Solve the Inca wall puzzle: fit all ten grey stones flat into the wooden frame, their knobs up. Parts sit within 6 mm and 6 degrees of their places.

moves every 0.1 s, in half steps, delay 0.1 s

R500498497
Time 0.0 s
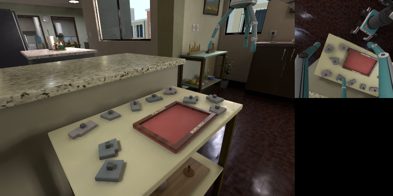C523 R590517413500600500419500441175t500404700i583548700m417548700e669485413

R497498497500498500500t500506500i495497500m505497500
R496498499500494500500t500512500i490494500m510494500
R490502502500484500500t500512500i490494500m510494500
R482506505500468500500t500511500i491495500m509495500
R470514510500448500500t500511500i490495500m510495500
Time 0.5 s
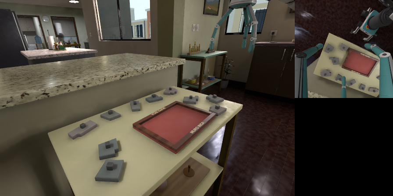C523 R590517414500600500421500439156t500416700i573542700m427542700e669485413

R459518516500428500500t500511500i491495500m509495500
R452522521501414501500t500511500i491495500m509495500
R448524522501408501500t500511500i491494500m509494500
R447526523501404501500t500511500i491494500m509494500
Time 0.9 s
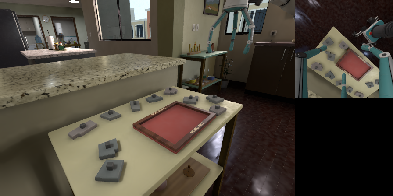C523 R585519416500600499441500419132t500428700i563537700m437537700e664487416

R445526522501402501500t500511500i490494500m510494500
R444526523500402500500t500511500i490495500m510495500
R445526522500402500500t500511500i490495500m510495500
R447526523500402500500t500512500i490494500m510494500e459518522
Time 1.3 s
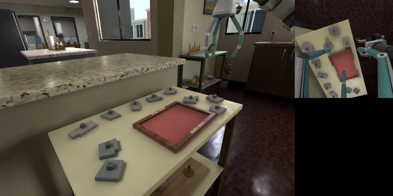C523 R576524420500600500497500400100t500445700i549528700m451528700e656489421

R447526523501402501500t500512500i490494500m510494500
R447526523501402501500t500511500i490494500m510494500
R444526523501402501500t500505500i496497500m504497500
R444526523501400501500t500503500i495497500m505497500e461514515
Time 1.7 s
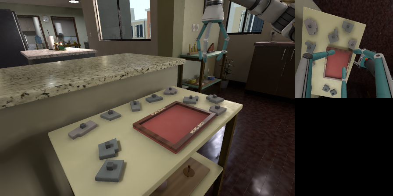C523 R567529425500600499550499413070t500460700i537521700m463521700e649492424

R447526523501400501500t500505499i495497499m505497499e458510512
R447524523501402501500t500513497i485492496m515491496e462498505
R447524523501402501500t500503499i496498499m504498499e460502506
R445526525500402500500t500495501i503502501m497502501e458504506
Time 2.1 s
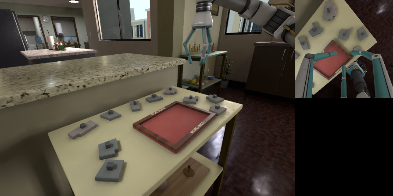C523 R558533429500600499588500452051t500469698i528516698m472516698e641493426

R447526523500400500500
R447526523500402500500
R445526522501402501500e455510506
R445524522501402501500m499501500e458504503
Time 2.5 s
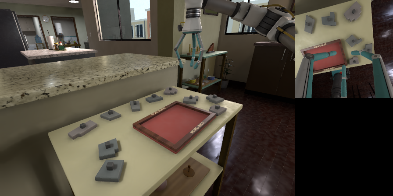C523 R550538433501600499600500505058t500464699i531518699m469518699e634494427

R445526522501402501500e453506505
R445526522501400501500e451514505
R445528525500400500500
R445526525500400500500
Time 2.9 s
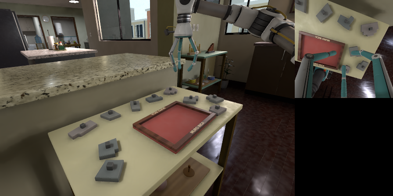C523 R541542437500600500583500556059t500464699i531518699m469518699e626494428

R447524523501402501500
R447526523500402503500
R447524523501404501500
R452522521500412500500
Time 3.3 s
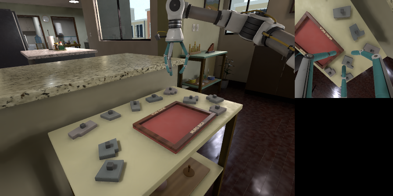C523 R532547442500600500541500591059t500464699i531518699m469518699e617498428

R459518516500424500500
R470514510500444500500
R482508507501464501500
hold
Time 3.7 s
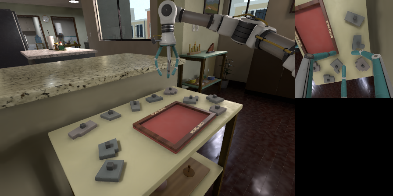C523 R525551445501600499498501600059t500464699i531518699m469518699e610501428

R496498499501492501500
hold
hold
hold
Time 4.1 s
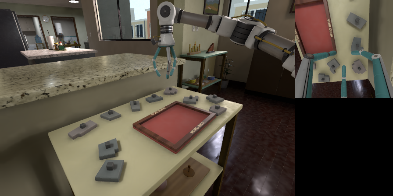C523 R524551446500600500489500599059t500464699i531518699m469518699e609501428

hold
hold
R500496494
R500494494
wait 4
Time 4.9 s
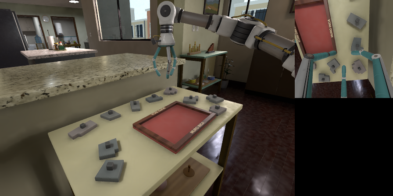C523 R524551446500600500489500599059t500464699i531518699m469518699e609501428

B502503500
B507513500
B515527500
B523540500
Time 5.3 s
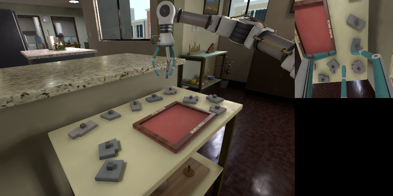C523 R522551446499600500489500599059t500464699i531518699m469518699e607501428

B528549500
B529552500
B528550500
B525543501
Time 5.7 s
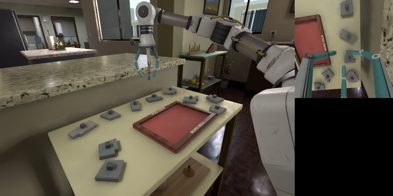C523 R497551442500600500489500599059t500464699i531518699m469518699e584501425

B520533501
B512519500
hold
hold
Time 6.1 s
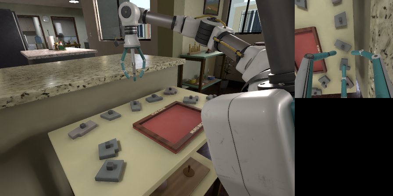C523 R482551441501600500489500599059t500464699i531518699m469518699e569501424

hold
hold
hold
hold
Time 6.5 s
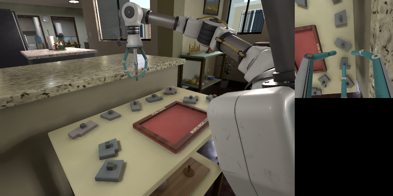C523 R485551442500600500489500599059t500464699i531518699m469518699e570501424

hold
hold
R500498497
hold
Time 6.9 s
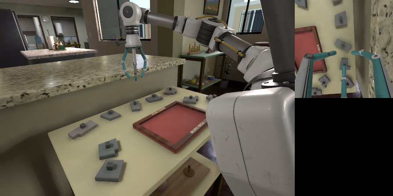C523 R484551441500600500489500599059t500464699i531518699m469518699e569501424

hold
hold
R499504496
R498514493
R497534489
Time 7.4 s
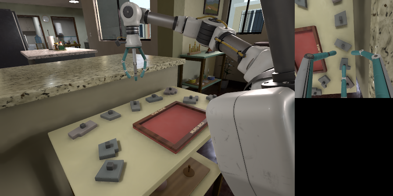C523 R484551441500600500489500599059t500464699i531518699m469518699e569501424

R496552485
R491570480
R490584476
R488590478
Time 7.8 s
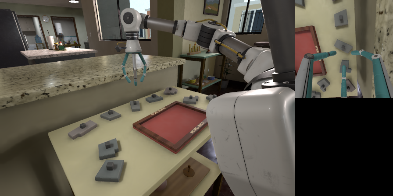C523 R483558440500600500489500599059t500464699i531518699m469518699e570505425

R491592480
R494580486
R498564490500498500500
R500542494
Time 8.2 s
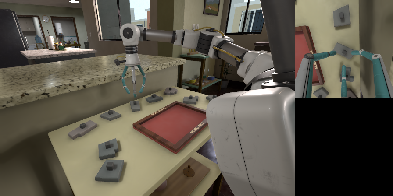C523 R482573437500600500489500599059t500464699i531518699m469518699e570511427

R499524496
hold
R500504497
hold
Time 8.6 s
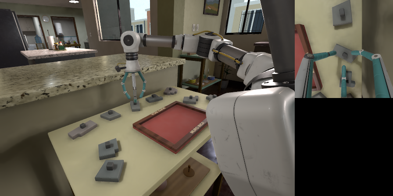C523 R481579436500600500488500599059t500464699i531518699m469518699e570514428

hold
hold
R499508499t500503500i498499500m502499500
R499520499t500508500i493496500m507496500
R497528500t500512500i490494500m510494500
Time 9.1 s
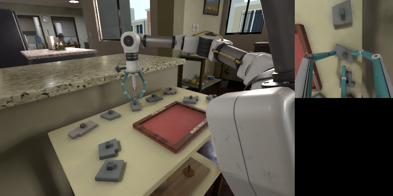C523 R482580436500600500488500599058t500465699i531518699m469518699e570515428

R496528499t500512500i490494500m510494500
R496518499t500512500i490494500m510494500
R497512497t500512500i490494500m510494500
Rt500511500i490494500m510494500
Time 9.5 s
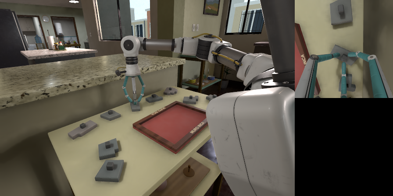C523 R481584437500600500488500599029t500480700i518510699m481511699e570517429

Rt500505500i496498500m504498500
Rt500502499i497499499m503499499
Rt500507497i490495496m510495496
Rt500512495i484491493m516491493
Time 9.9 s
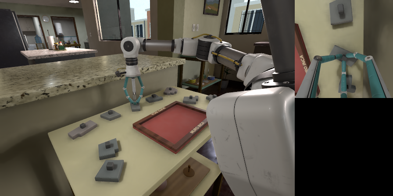C523 R481585437500600500488500599016t500488700i513507700m487508700e570517429

Rt500513495i482490493m517490493
Rm517491493
Rt500511496i483491493
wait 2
R500490497
R500480497e497488497
R501464496500502500500
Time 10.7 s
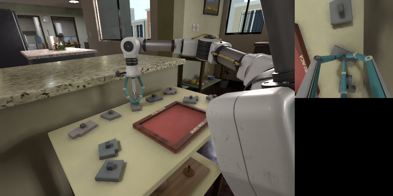C523 R481585437500600500488500599013t500489698i512507699m488507699e570517429

R504450490500504500500
R515442473500510500500
R530442451500518500500
R550450420501530499500
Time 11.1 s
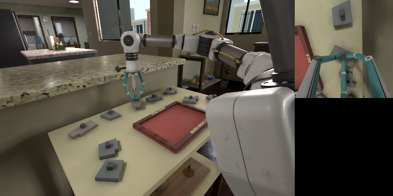C523 R482578435500600500492500600013t500489698i512507699m488507699e571513428

R569460391501540499500
R583476369500548500500
R591486357500552500500e572486503
R595494353500554500500m518492493e566486500
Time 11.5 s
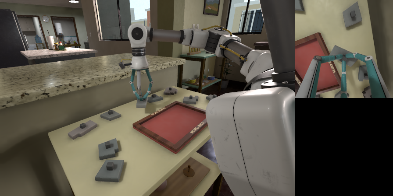C523 R493572418500600501513500599013t500489698i512507699m488507699e579510428

R595496350499556499500e557480496
R595498350499558499500e549480495
R595498350499558499500e538476492
R591498354499556499500e530476492
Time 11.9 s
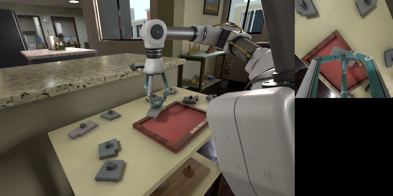C523 R508572395499600501543499590013t500490698i512506699m488507699e589506428

R587500361499552499500e520474491
R573506384499544499500e513478493
R557514410499534499500i482492493e503486494
R534520441497522497500e501500501
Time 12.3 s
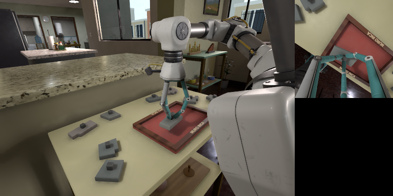C523 R522573374500600501566499575013t500490698i512506699m488507699e592501426

R518522467e501508504
R507520484
R501514493
hold
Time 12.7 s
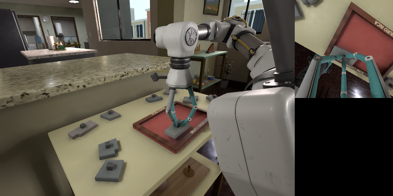C523 R525577368501600500571499570013t500490698i512507699m488507699e591500426

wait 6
R499498499
hold
hold
R500498497501502501500
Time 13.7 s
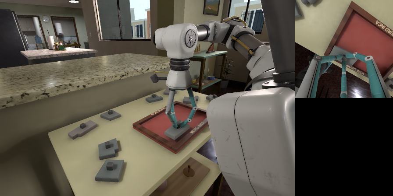C523 R525578368501600500571499570013t500490698i512507699m488507699e591501426

R499498496t500510497i481492493m519493493
R499502496
R499508496
R500514497
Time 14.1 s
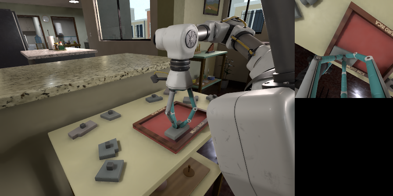C523 R525578368500600500572500570013t500490699i512507699m488508699e591501426

R500516497
R499514496
R500512494
R500510492
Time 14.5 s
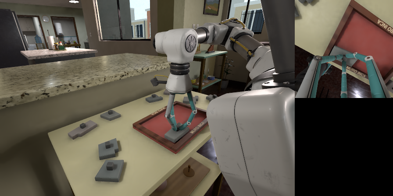C523 R525581368500600500572500570013t500490699i512507699m488508699e590502427

R501508490
R500504492
R498502493t500509497i480493492m518492493
hold
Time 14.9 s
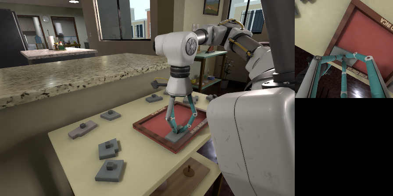C523 R525583367500600500572500570013t500490699i512507699m488508699e589503427

hold
R500498497
hold
hold
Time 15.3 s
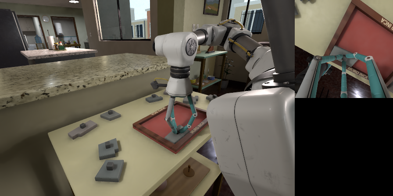C523 R525583367500600500572500570013t500490699i512507699m488508699e589503427

hold
Rt500507498i485494495m514494495
R500494497t500502499i495498498m505498498
R500484497t500499500i501500500m499500500
R497472494500502500500t500499500i501501500m499501500
R486462489500506500500t500498500i501501500m499501500
R473458479500514500500t500498500i501501500m499501500
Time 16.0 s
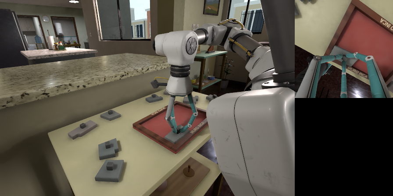C523 R525581367500600500572500570016t500488699i514508699m486508699e589502427

R447466463500524500500t500493500i505503500m495503500e442462482
R423476447500534500500t500487500i510505500m490505500e408458475
R401486432500544500500t500483500i513507500m487507500e379456464
R387494424500550500500t500484501i513507500m487507500e369462457
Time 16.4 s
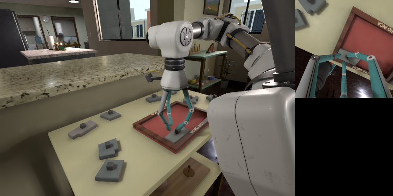C523 R518576363500600500579500561030t500480699i518511699m481511699e580496424

R380496420499554501500m492504500e368464447
R377498417500556503500t500495500e370466435
R377498417500556503500
R377498417501556501500
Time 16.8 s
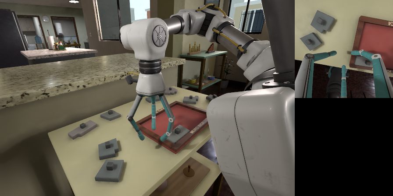C523 R499575351501600500593499536059t500464700i531518700m469518699e558489415

R383500420501554501500
R389500425499552501500
R407506435500542503500e421496435
R429510450500532503500e441500449
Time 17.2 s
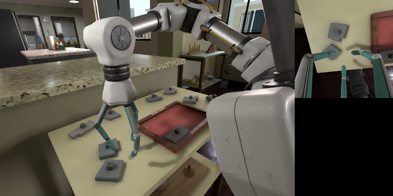C523 R480575338501600500600499506060t500463699i531518699m468518699e538486402

R456518468500520503500e461506468
R476520482500512503500e479510488
R490518490e490510499
R496514496e494510503
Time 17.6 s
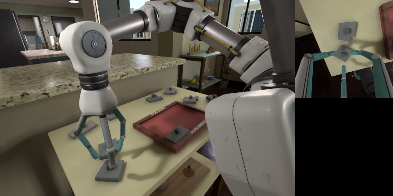C523 R471578332500600500600500491060t500463699i531518699m468518699e530486395

R499508499500500500500e499506504
hold
hold
hold
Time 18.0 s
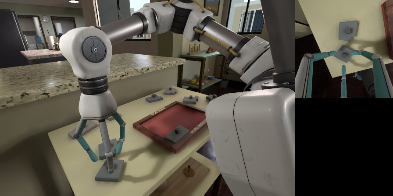C523 R470580331500600500600500490060t500463699i531518699m468518699e529486394

hold
hold
R500510497t500505500i495497500m505498500
R501520499t500511500i490494500m510495500
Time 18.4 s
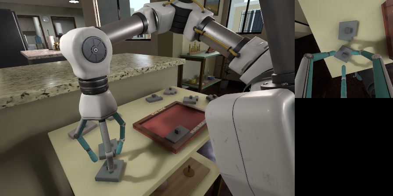C523 R470580331500600500600500490060t500463699i531518699m468518699e530486394

R501526499t500511500i490494500m510494500
R500526500t500511500i490494500m510494500
R500518500t500511500i490494500m510494500
R499512499t500511500i490494500m510494500
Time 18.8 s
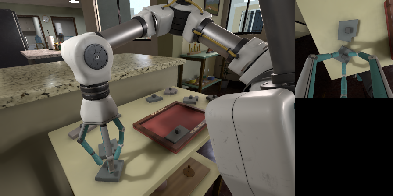C523 R470583332500600500600500490034t500476699i520512700m480512699e529488395

Ri495497500m505497500
R500502497t500503499i495497498m505497498
Rt500506497i489494495m511494495
Rt500511496i483491493m517491493
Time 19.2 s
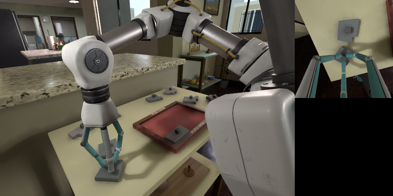C523 R470585332500600500600500490016t500486699i513507699m487507699e528489395

Rt500511496
Ri484493494m516493494
hold
Rt500509497
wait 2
R500490497
R500482497
R501466499
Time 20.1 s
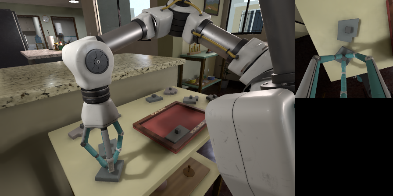C523 R470585332500600500600500490013t500488698i512506699m488506698e528489395

R506454503500498500500
R520444514500494500500
R539444529500488500500
R564452551500482500500
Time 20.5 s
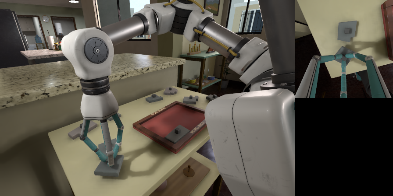C523 R471579332500600500600500491013t500488698i512506699m488506698e531486396

R589464569500474500500
R607478585501470499500e617506586
R619488593501466499500e631516589
R624494596501466499500e644522584
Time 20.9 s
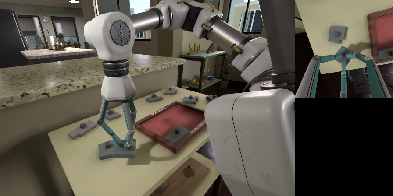C523 R483573342499600500600501504013t500488698i512506699m488506698e545485406

R624496596501464499500e650534578
R624498596500464497500e657544571
R623498597500464497500e664550558
R623498597501464499500e673554548
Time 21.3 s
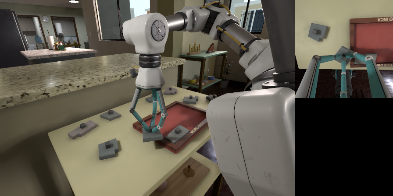C523 R503572358499600500597501523013t500488698i512506699m488506698e569489418

R624498596501464499500i483494494m516494494e676560534
R624498596501464499500e683566518
R623498597501464499500e684572503
R623496597501466499500e684574486
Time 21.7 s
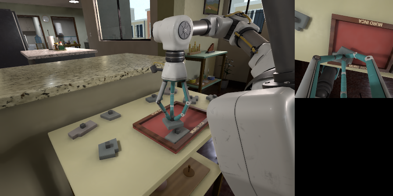C523 R523572375499600499591501542013t500488698i512506699m488506699e597498425

R623496594501466499500e676576470
R620498592500466497500e666576458
R613500585501466499500
R594508572501472499500
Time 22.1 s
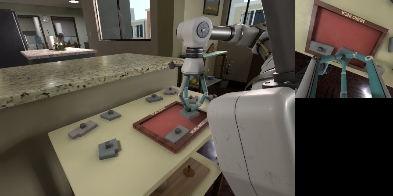C523 R543572391499600499581501559013t500488698i512506699m488506699e627510421

R573514554501478499500
R546520533
R524522518503492497500
R509518506
